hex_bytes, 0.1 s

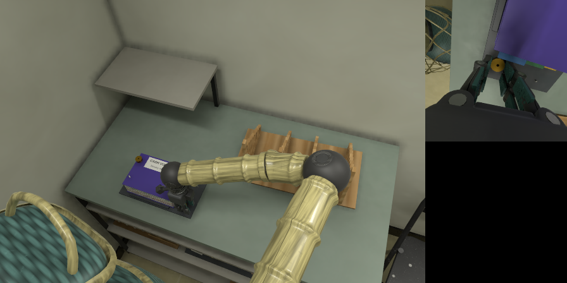R -231 1176 567, -1 100 1, 37 -1 93, 27. Base. Camera 1213, -9 80 59, 99 11 0

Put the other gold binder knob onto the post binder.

7F4806756800800800FF4800800800
